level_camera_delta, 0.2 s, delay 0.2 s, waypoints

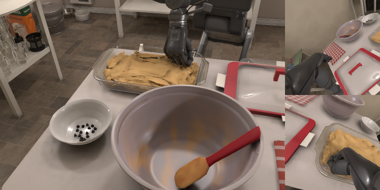R 124 545 823, 30 95 12, -42 24 -88, 0, tips 34 66 99, 21 42 63, 5 40 64, -10 38 59, -22 37 55. L 492 239 675, 0 100 0, 44 0 90, 96, tips 15 12 123, 21 -106 124, 4 -106 125, -13 -107 122, -28 -104 102. Base. Camera 558, -4 64 77, 100 6 0

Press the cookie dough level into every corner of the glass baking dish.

R514519505502500500500t501499503m500500501r500500501l501501500 L500500501500500500500 B500500500
